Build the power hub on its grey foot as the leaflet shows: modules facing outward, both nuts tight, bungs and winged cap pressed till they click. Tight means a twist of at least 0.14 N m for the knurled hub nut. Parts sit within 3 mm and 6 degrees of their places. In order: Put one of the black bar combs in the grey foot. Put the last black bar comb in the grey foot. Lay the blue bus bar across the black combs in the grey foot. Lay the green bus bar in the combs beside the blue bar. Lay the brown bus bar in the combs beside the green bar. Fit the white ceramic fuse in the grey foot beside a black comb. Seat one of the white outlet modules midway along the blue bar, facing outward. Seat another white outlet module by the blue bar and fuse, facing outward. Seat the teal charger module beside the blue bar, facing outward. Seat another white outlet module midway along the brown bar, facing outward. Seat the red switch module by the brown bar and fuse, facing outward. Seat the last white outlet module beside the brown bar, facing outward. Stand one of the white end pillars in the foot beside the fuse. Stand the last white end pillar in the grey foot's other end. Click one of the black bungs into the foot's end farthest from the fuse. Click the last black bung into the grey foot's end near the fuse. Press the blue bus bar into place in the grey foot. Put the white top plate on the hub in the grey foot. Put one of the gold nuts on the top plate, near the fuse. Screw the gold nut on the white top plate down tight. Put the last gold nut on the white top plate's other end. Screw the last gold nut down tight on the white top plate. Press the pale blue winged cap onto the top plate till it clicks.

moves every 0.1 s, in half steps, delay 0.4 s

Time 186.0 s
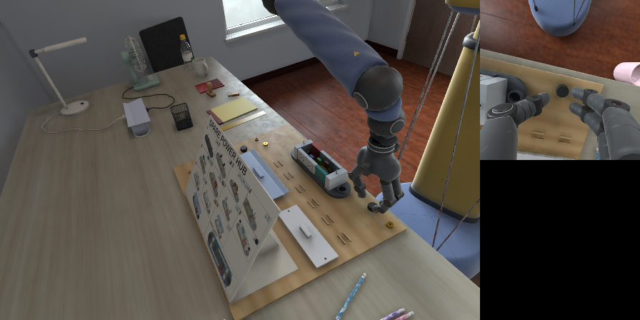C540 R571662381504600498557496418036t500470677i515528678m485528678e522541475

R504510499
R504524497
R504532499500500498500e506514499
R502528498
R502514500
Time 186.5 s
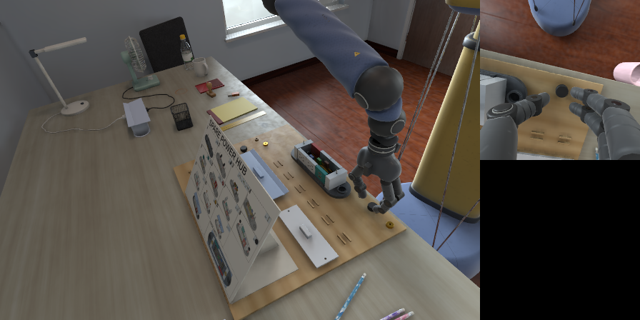C540 R571662381504600498557496418036t500470677i515528678m485528678e523542475

hold
hold
R502498500
hold
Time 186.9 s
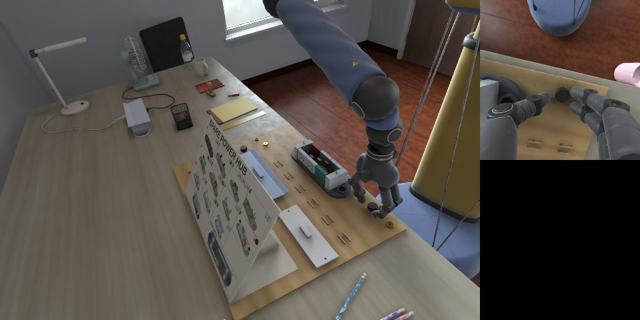C540 R571668381505600498556495418035t500470676i515528678m485528678e524544474

hold
Rt500508500i500492500m500491500
Rt500501500i500499500m500499500
Rt500505499i500496499m500496499
Rt500509497i500493498m500493498
Rt500512496i500490497m500490497
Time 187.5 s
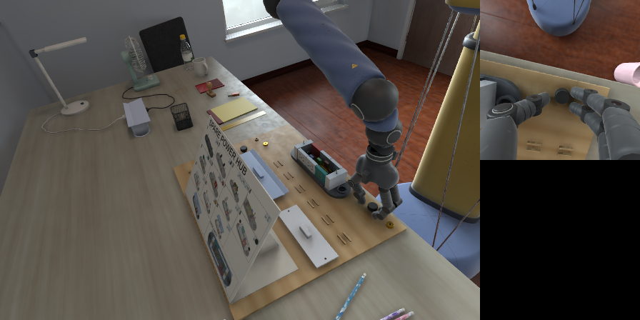C540 R571668381505600498556495418035t500471676i515528678m485528678e524544474

hold
R502492500t500507498i500491498m500495499
R502482500500498500500
R495470507502482500500t500507498i500490497
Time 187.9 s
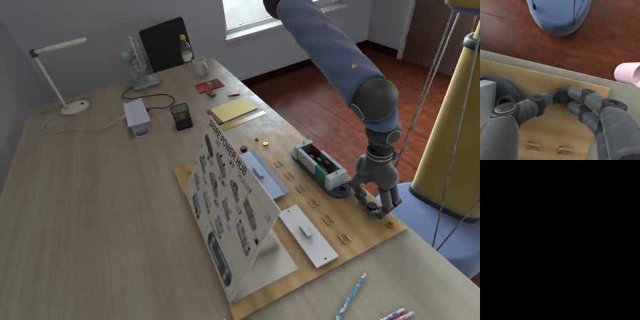C540 R571668381505600498556495418021t500478675i515522677m485520677e524544474

R483462519503454495500t500508498i500489497m500498500
R467460532507428493500
R454466544511412492500e479440497
R447474551513404494500t500508497i500488496m500497499e482436487
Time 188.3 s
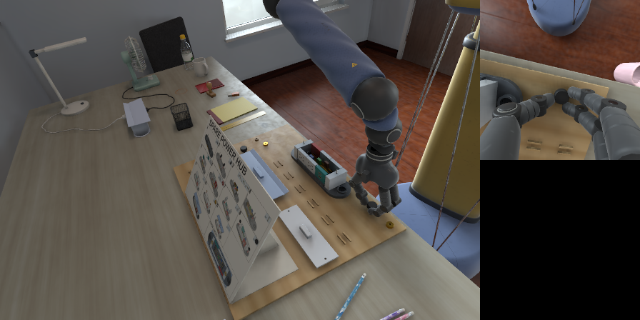C540 R571666381505600498558495419016t500480675i515523678m485515676e523542475

R446482553514402496500
R458498543512420498500e494458475
R476518526510452500500e500466464
R492524511506478501500e504480465
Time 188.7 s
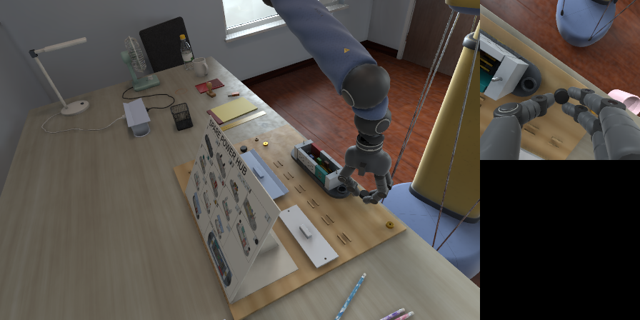C540 R563659389509599507591495459016t500480675i515523678m485514676e518530475

R498514502e503492481
hold
hold
hold
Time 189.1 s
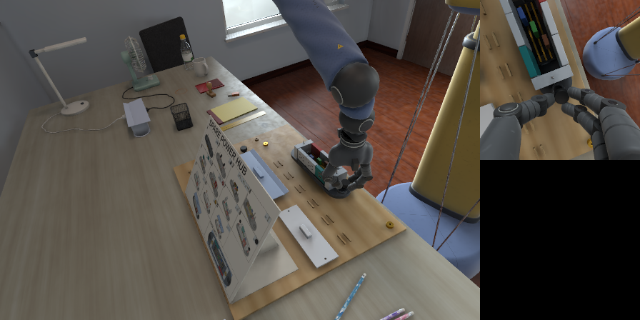C540 R556661397505598517600494505015t500480675i515523678m485513676e518523469

hold
hold
hold
R502500500500500502500
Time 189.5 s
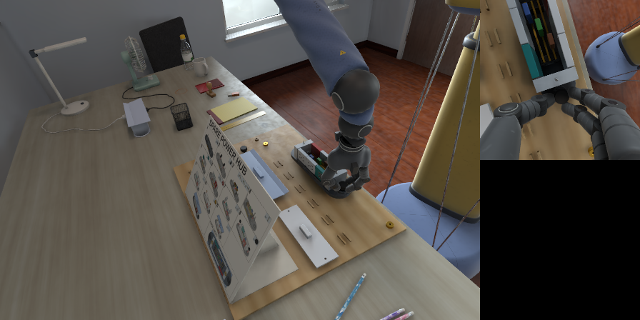C540 R555662397504598517600494506015t500480675i515523678m485513676e518523469

R502502500
R502506500
R502506500
R504504497498500500500
R505500495496500499500
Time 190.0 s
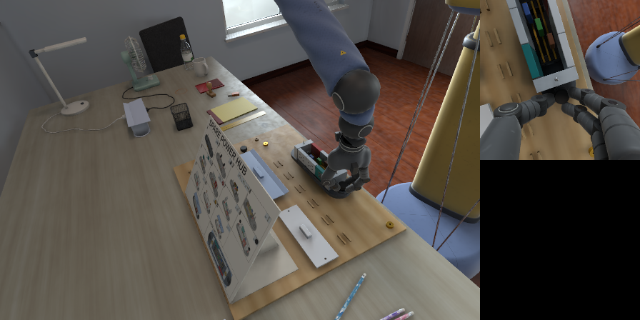C540 R555663397504598518600495506015t500480675i515523678m485513676e518523468

R504500499489500496500
R501502504483500493500
R499504506483500493500
R499502504487500494500
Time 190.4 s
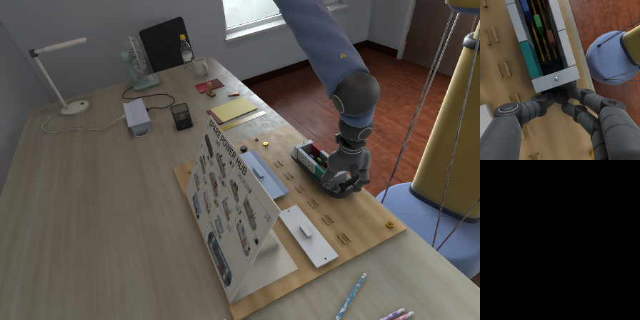C540 R555664396504599516600495506015t500480675i515522678m485513676e518524469

R502500502491500497500
hold
R502496498
R502496498
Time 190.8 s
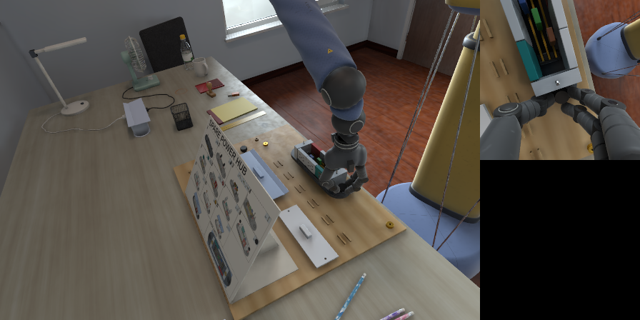C540 R555665397509599506599491507015t500480675i515522678m485513675e516525480

hold
hold
hold
R502500498t500514495i500483494m500495498
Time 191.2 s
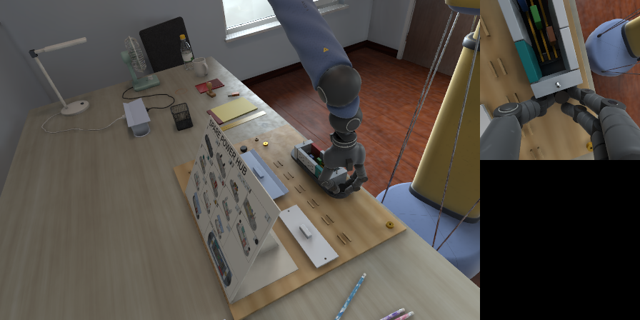C540 R555665397509599505599491507015t500480675i515522678m485513675e515525482

R502506500t500517493i500480493m500493497
R502508500t500517493
R502510500t500517493i500479493
R504512499
R504514499
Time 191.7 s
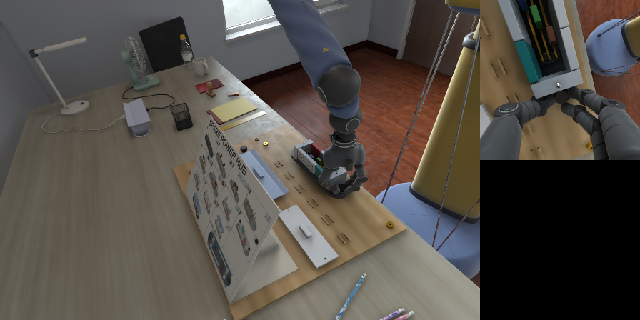C540 R555665397509599505599491507013t500481675i515522678m485511675e515526482

R504514497
Rt500517493i500481494m500494498
hold
hold
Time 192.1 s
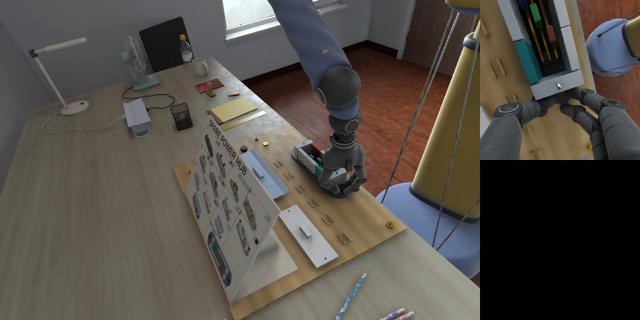C540 R555666397509600505599491507012t500482675i515523678m485510674e516526481

R504508499
R504504499
R504500499
R506496499
R506492497
R504490497
